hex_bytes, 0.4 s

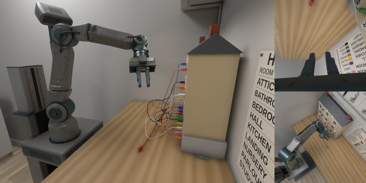R 25 115 536, 5 71 -70, 100 -1 7, 23. Base. Camera 1268, 0 26 96, 100 2 0

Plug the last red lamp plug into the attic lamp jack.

90972D964C1E7ECC16CB0800800800
